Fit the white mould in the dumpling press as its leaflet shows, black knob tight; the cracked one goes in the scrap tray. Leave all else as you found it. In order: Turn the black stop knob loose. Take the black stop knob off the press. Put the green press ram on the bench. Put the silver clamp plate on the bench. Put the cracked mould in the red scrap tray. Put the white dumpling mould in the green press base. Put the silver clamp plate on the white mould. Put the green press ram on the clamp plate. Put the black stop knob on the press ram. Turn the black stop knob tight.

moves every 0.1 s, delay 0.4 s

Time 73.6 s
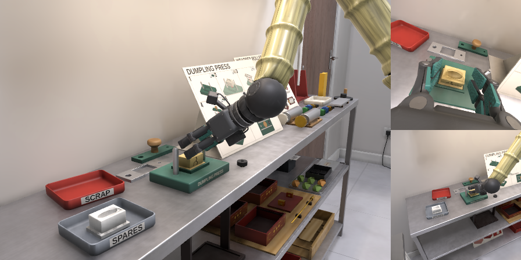C515 R500564473435559548559500581068e583443515

R499501500
R500500500500500500460
R500500500500500500460
R500500500500500500460
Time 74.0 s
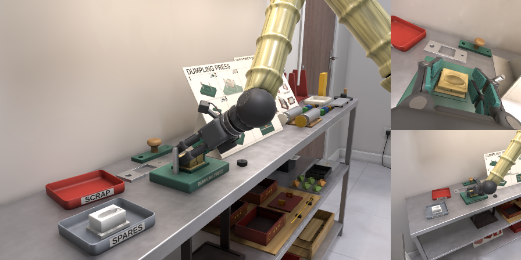C515 R495569476435559548559500581068e578447516

R501500500500500500490
R500500500500500500490
R500500499500500500490
hold
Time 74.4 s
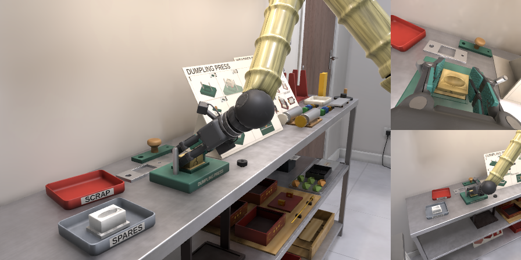C515 R495569476435559548559500581057e578447516

hold
R500500500
hold
hold
R500493500
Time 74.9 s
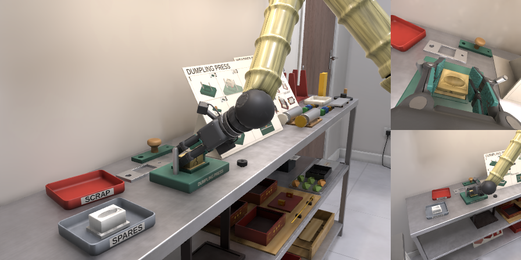C515 R495569476435559548559500581057e578447516

R500485500e512491499
R500473500e521486500
R500463499
R499459499
R497462498
R487474493500498500500
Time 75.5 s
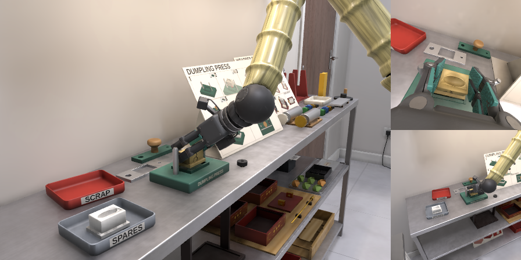C515 R495565476435559548559499581057e580445516

R476487488500495501500
R465498483500493500500
R459504480500492500500
R456510478500491501500
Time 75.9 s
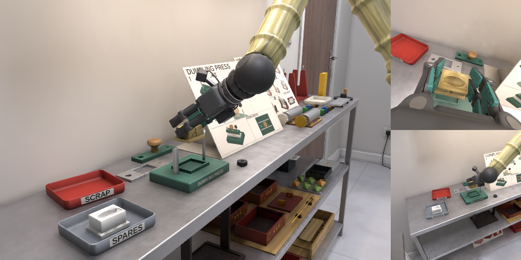C515 R494548475434559547558500581057e592439518

R457514477500490501500
R458517478500490501500
R459519479500491501500
R460520479499491500500
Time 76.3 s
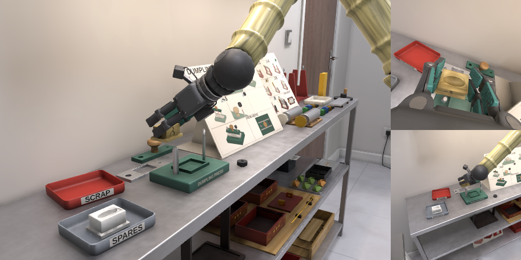C515 R478548467430559541550499587057e586441515

R460520479499491500500e471521490
R463518481500492501500
R468516483500493501500
R477511488500495501500
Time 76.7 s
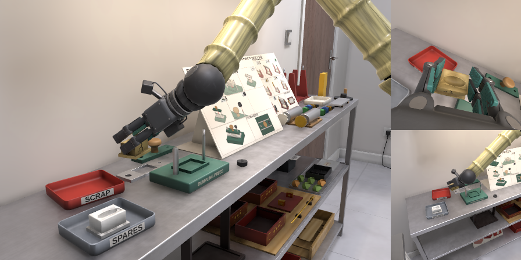C515 R460556458425559531538499592057e571449510

R487507493500496501500
R495503497
R499500499
hold
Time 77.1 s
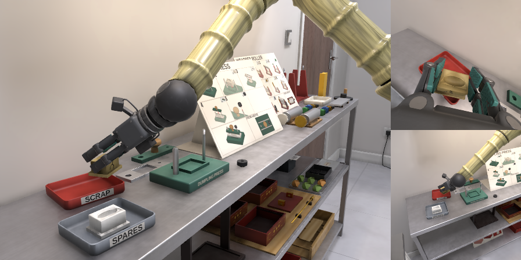C515 R445563450423559523528499596057e559458506

hold
R493503502
R486507504
R481513505
R482517505
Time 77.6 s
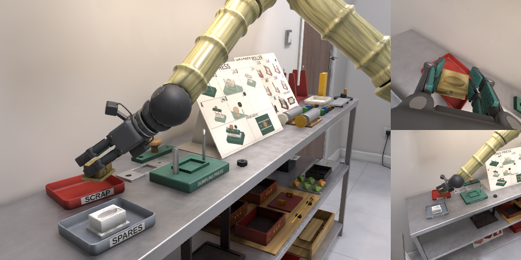C515 R442564449422558521526500597057e557460505

R488517503
R496516501
R500511500
R501508499
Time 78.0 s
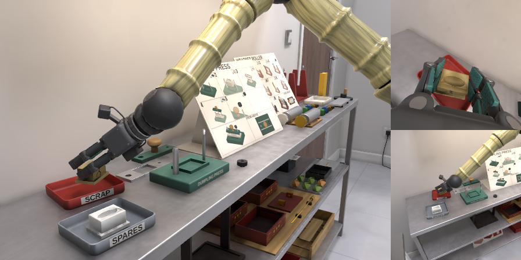C515 R437567450422559521526500597057e553464505

R500504499
hold
hold
hold
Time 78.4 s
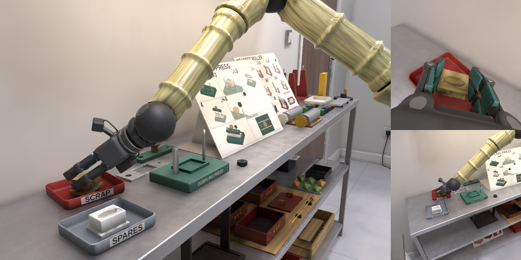C515 R434574451422558521526500597057e549469505

R500500500500500500511
hold
hold
hold
hold
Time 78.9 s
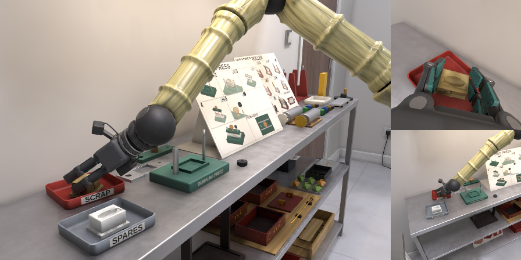C515 R434575451422558521526500597057e549470505

hold
R506492498
R512483496500499499500e512484500
R519477492500496497500e518478500
R524478488502493494492e522476501
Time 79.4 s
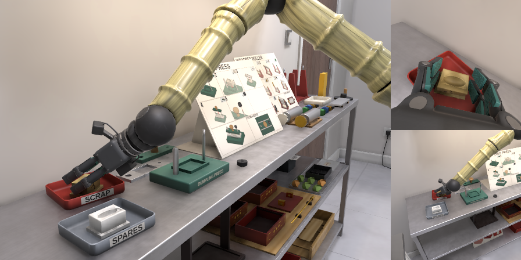C515 R434575451422558521526500597068e549470505

R526486485503489489500
R526494483504485485500
R525498482504484484500
R525499481504484484500
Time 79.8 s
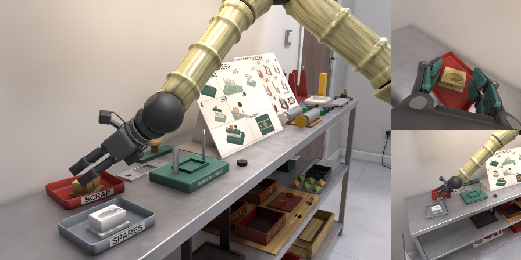C515 R440568448423561518522498598068e553464505

R523498481504483485500
R522498481504483485500
R519499481504484484500
R515500479504484483500
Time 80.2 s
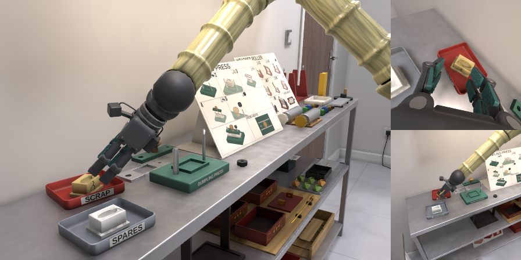C515 R452565441434575508499489599060e561456506

R510500476504482483500
R505500474504481482500
R499499472505481481500
R494500469505480481500
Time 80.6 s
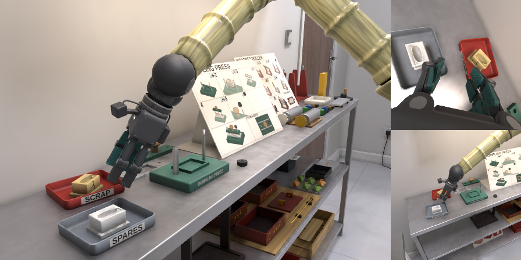C515 R461565433451587499473486595060e562457510

R489500468505481482500
R487500470504483484500
R490500477503487488500
R494501486502492492500
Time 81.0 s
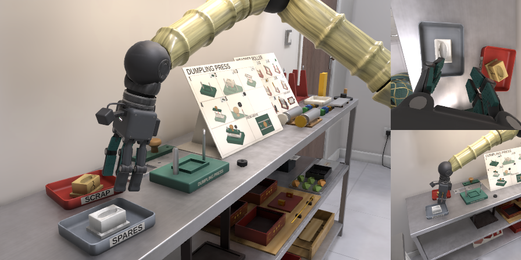C515 R462564422477597496444490582060e552468511

R497500494501496497500
R499500498
R500500500500500500500
hold
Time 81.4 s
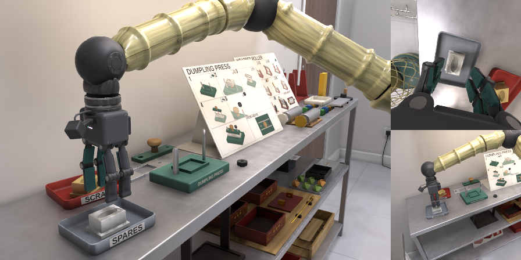C515 R458564410498600500426499567060e540480499

R500502500500500500492
R501510500
R501518500
R501523500500499500500
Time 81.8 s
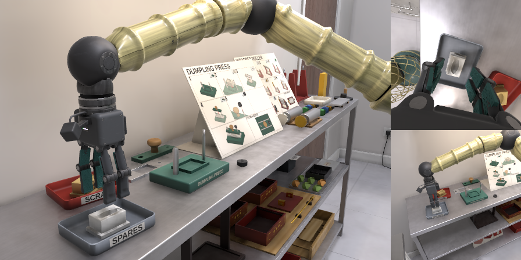C515 R458564409500600500424500566060e538482496

R501524499
R501520499
R501516500
R500509500
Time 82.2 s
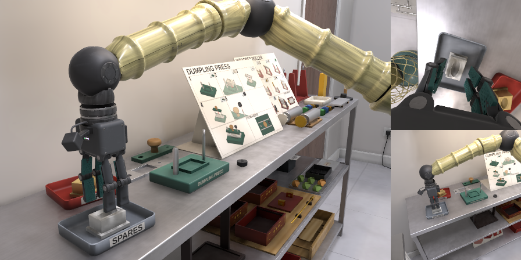C515 R458569409500600500424500565052e537484496

hold
R500499500
R500499500500500500460
R500500500500500500460
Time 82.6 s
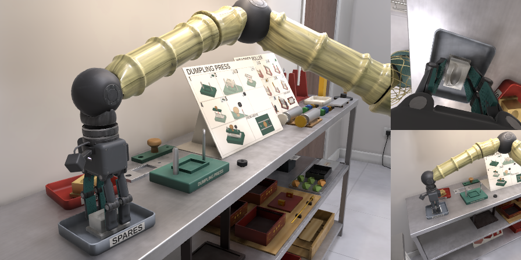C515 R458577409500600500424500565052e535488496

R500500500500500500460
R500500500500500500490
R500500500500500500490
R500500500500500500490
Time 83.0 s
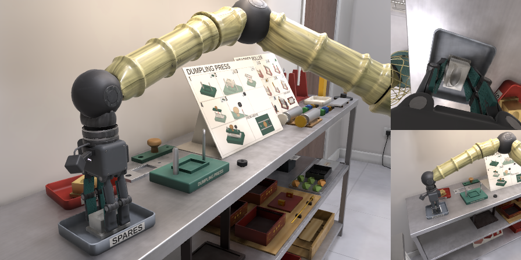C515 R458578409500600500424500565041e535488496

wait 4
R500491500
R501481501
R505470507
R510464516
R516468527499499500500e520480528
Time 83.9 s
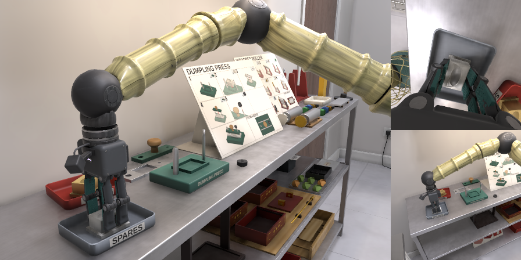C515 R458577409500600500424500565039e535488496

R521476536498499499500e523483537
R524481540498499499500
R524483541498498499500
R524483541498498499500
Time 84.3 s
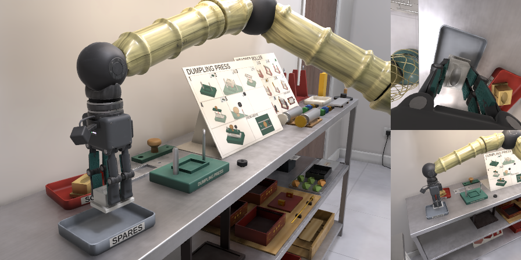C515 R461564414500600500424500565039e539482500

R524484541499499498500
R524484541499499498500
R525485541498498499500
R525487542498498499500
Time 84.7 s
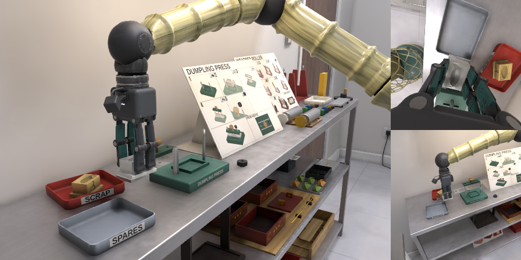C515 R471556432500600496422502562039e550476518

R525489543
R525492542499499498500
R525495541498498498500
R522501537
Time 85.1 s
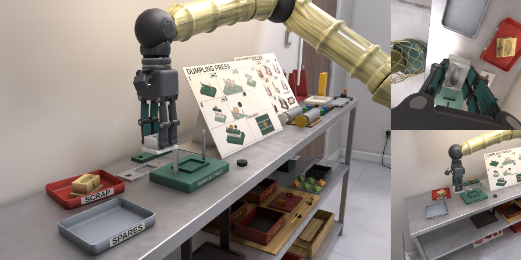C515 R481549450501600494421504561039e562474536

R518509530499499499500
R511520518
R505529508
R501534502
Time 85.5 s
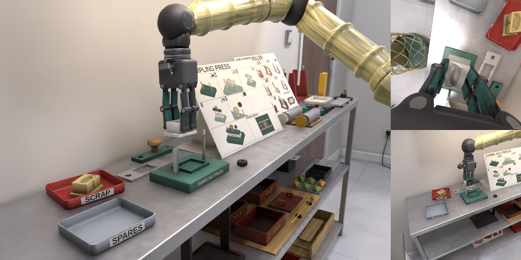C515 R492546469502600491419507559039e577476553

R500533500
R501525500
R501516500
R500507500
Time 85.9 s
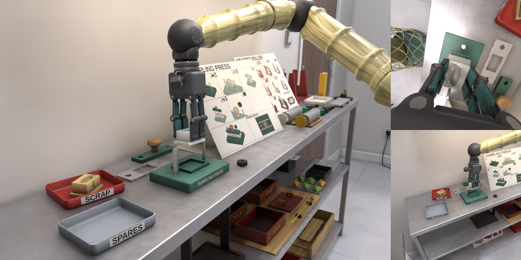C515 R496556476503600491419508558039e582481561

hold
hold
hold
R501501499
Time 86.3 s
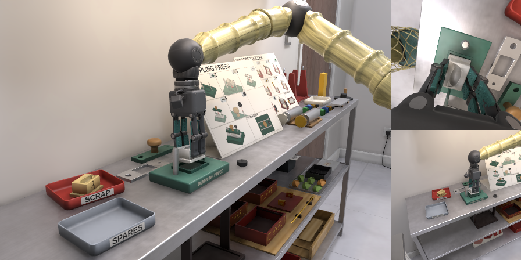C515 R496566476503600491419508558039e580485562

R501503498
R501505499
R500505500
R500503502
R500501503
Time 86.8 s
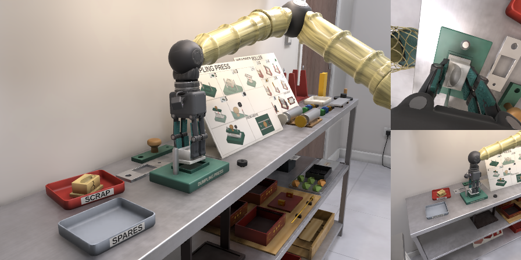C515 R496567476503600491419508558039e580485562

R500502501502500501500
R500504498505500502500
R500505497507500502500
R501505497506500501500
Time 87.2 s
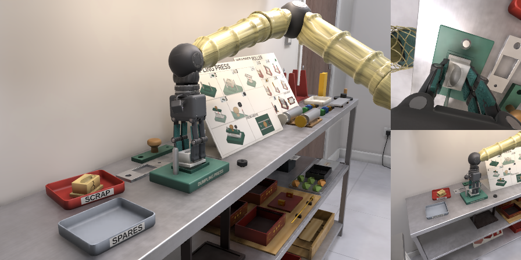C515 R496569476503600491419508558039e579486562

R501502498504500501500
hold
hold
R500500500500500500513
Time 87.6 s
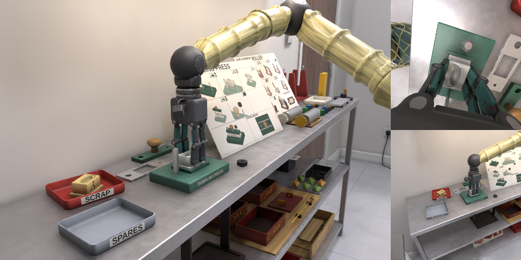C515 R496571476501600498419502559039e578484560

hold
R500500499
hold
hold
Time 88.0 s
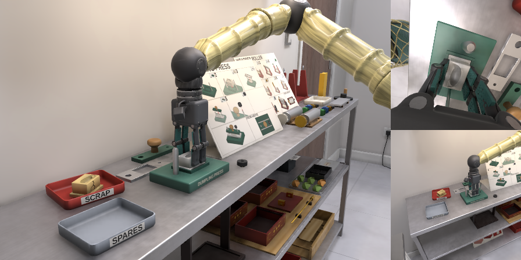C515 R496571475500600500419500559040e577482558

hold
R500490500
R500480500
R498473500
R493474502
R478482507
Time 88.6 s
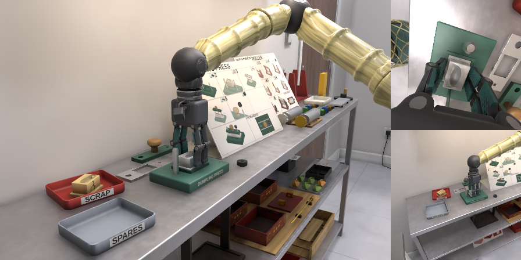C515 R496571475500600500419500559052e577482558

R465492513
R455503516
R453511517500500500524
R456518516
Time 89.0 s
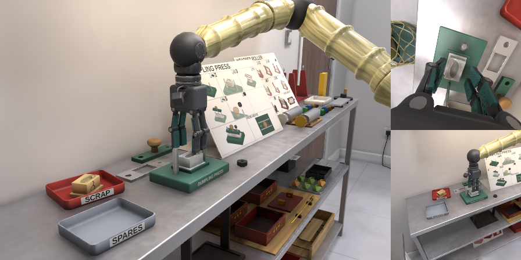C515 R495561476500600500419500559052e580479558

R462522513
R474519509
R485512505
R494506503
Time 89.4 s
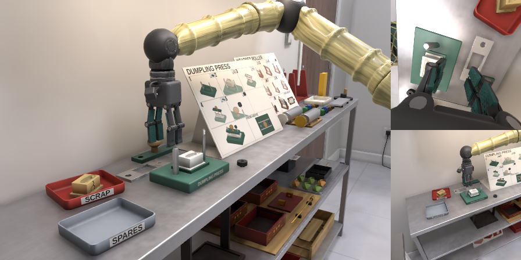C515 R477561482501600500419501559055e571483553

hold
R500500500
hold
hold
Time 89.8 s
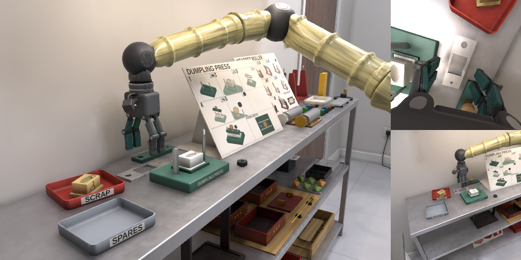C515 R465568486501600500419501559076e564488550

hold
R500509500500501500494
R500519500
R500524500
R500524499
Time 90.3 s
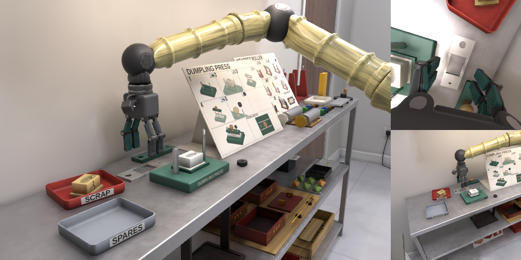C515 R464569486500600500419500559076e564489550

R501521499
R500516499
R500508500
hold
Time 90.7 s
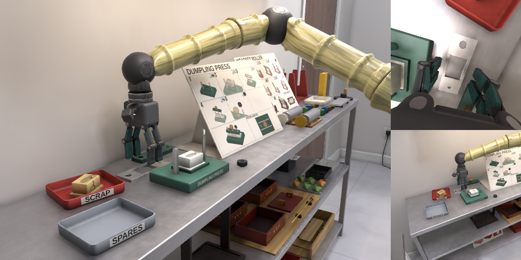C515 R464576487500600500419500559070e562491551

hold
R501500500500500500460
R500500500500500500460
R500500500500500500460
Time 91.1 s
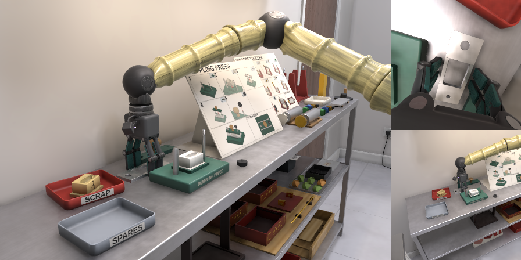C515 R464583486500600500419500559070e561494551

R501501499500500500460
R501501499500500500490
R500501499500500500490
R500501499500500500490
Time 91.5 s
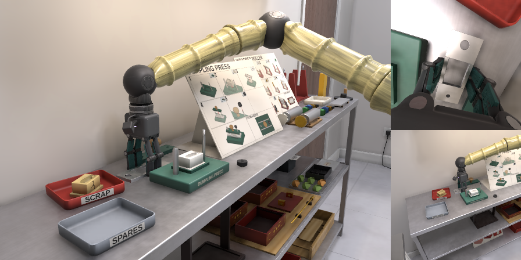C515 R464582487500600500420500559057e561494551

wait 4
R500494500
R501484500
R505469498
R510459496
R518456492
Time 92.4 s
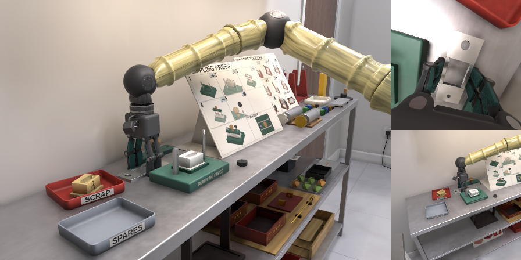C515 R464582486500600500419500559057e561494551

R526461489
R531464488
R533466488
R534468487
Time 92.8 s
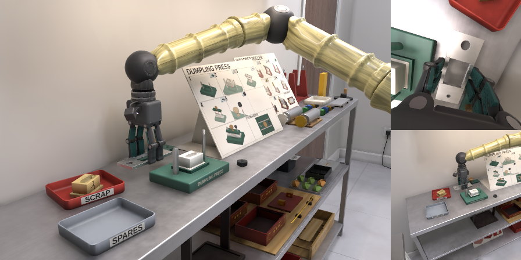C515 R467571486499600500420500559057e565489551

R535471486500499499500
R533478487
R528488489
R519501493
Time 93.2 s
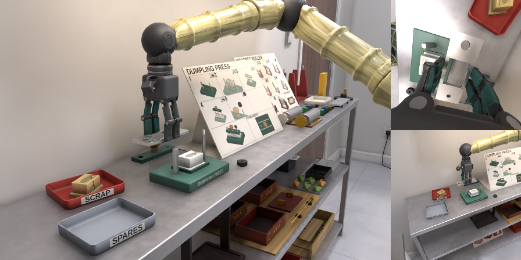C515 R479555481499600500420499559057e574480554

R511510496
R505513498
R501512499
R500507499
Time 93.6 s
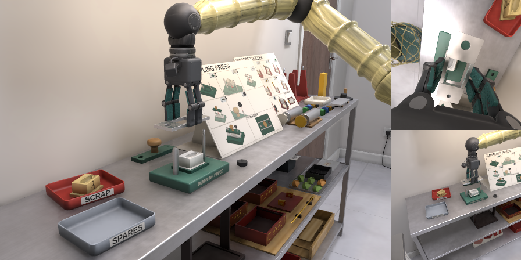C515 R493546476499600500419499559057e583474556

hold
hold
R501500500
R501502501
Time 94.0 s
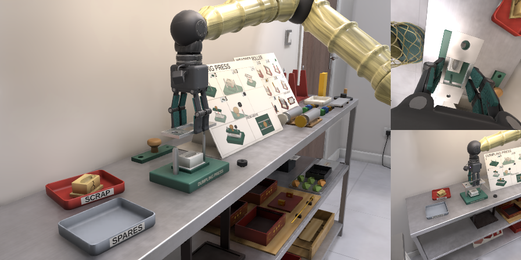C515 R496551475500600500419500559057e583475557

R500503501
R500504500
R500504499
R500504499
hold
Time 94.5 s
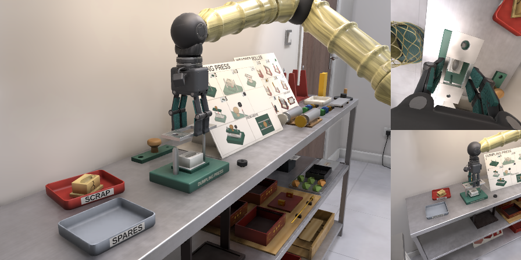C515 R497552475500600500419500559057e583475557

hold
hold
hold
R500506500
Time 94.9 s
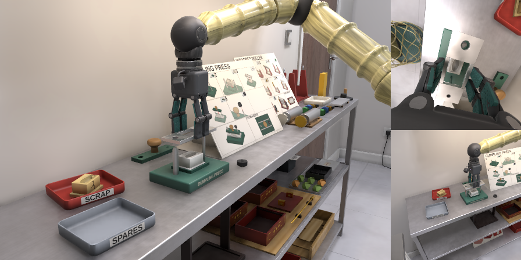C515 R496554475500600500419500559057e582476557

R501514500500499500500
R501521500
R500523499
R500521499
R501517500
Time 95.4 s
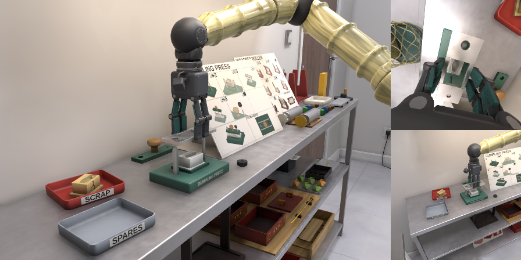C515 R496555475500600500419500559057e582476557

R501515500
R500515500
R500514499
R500512499
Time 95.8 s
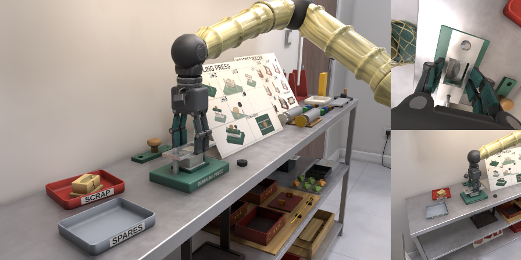C515 R496564475500600500419500558057e579480558

hold
R501501500
hold
hold
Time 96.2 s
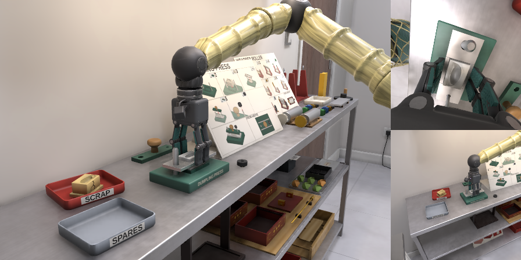C515 R496571476500600500419500558057e578482558

R500501500500500500512
hold
hold
hold
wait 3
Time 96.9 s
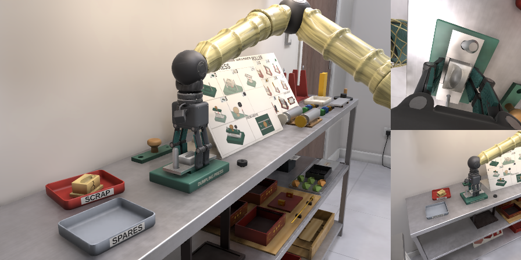C515 R497573476500600500419500558057e577482558

hold
R500490499
R500481500
R499476502500503502500
R496476506499507505490
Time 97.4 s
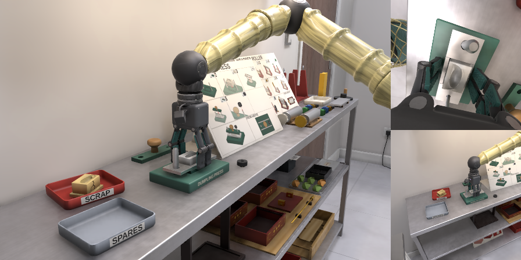C515 R497573476500600500419500558069e577483558

R493482512499514509500
R491489516499519512500
R489492519498522514500
R488493520498523515500
